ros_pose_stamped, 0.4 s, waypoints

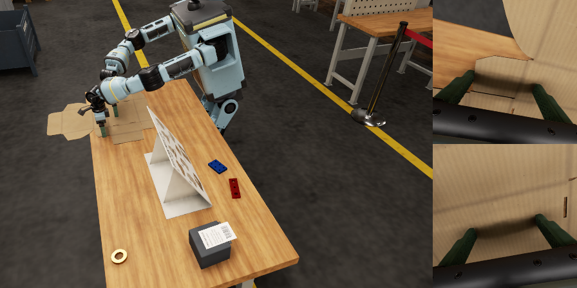R 530 -6 815, 0 0 -100, 2 -100 0, 102. L 608 166 815, 0 -4 -100, 2 -100 4, 101. Base. Camera 532 1650 1810, -28 -74 -62, -94 33 3
right_pose: {position: {x: 0.5302, y: -0.0057, z: 0.8148}, orientation: {x: 1.000, y: 0.008, z: -0.001, w: 0.002}}
right_gripper: {position: 0.1020}
left_pose: {position: {x: 0.6084, y: 0.1661, z: 0.8146}, orientation: {x: 1.000, y: 0.010, z: 0.001, w: 0.022}}
left_gripper: {position: 0.1011}
base: {forward: 0.0000, left: 0.0000, turn_left: 0.000}

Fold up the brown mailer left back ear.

right_pose: {position: {x: 0.5298, y: -0.0062, z: 0.7957}, orientation: {x: 1.000, y: 0.005, z: -0.003, w: 0.027}}
right_gripper: {position: 0.1040}
left_pose: {position: {x: 0.6109, y: 0.1618, z: 0.8197}, orientation: {x: 0.999, y: 0.010, z: 0.001, w: 0.032}}
left_gripper: {position: 0.1000}
base: {forward: -0.0003, left: 0.0002, turn_left: 0.000}
